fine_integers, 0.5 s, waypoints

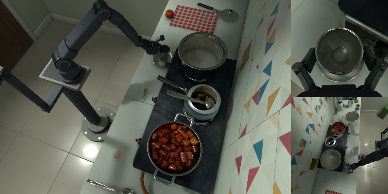R 540 388 69, 58 40 -71, 57 -82 0, 96. Camera 767 -422 1093, -20 41 -89, 94 35 -6
53984,38759,6897,-25853,-8099,-10749,9600

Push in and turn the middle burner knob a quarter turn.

49165,34319,12239,-25656,-6728,-10114,5597
